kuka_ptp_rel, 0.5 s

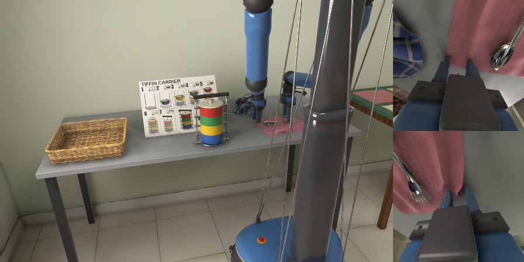R joints -11 6 77 0 -83 -78, 457 -142 15, 0 1 -100, 100 -1 0, 32. L joints -25 11 70 0 -81 -66, 458 44 13, 0 0 -100, -100 1 0, 42. Torso joints 807. Base. Camera -1108 702 715, 89 -17 -42, -21 -98 -4

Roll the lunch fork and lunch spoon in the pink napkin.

R: PTP_REL {A1 -0.04, A2 -0.62, A3 0.77, A4 0.01, A5 -0.19, A6 0.05}
R: GRIP(26.8)
L: PTP_REL {A1 -0.23, A2 -0.92, A3 1.26, A4 -0.01, A5 -0.26, A6 0.24}
L: GRIP(35.9)
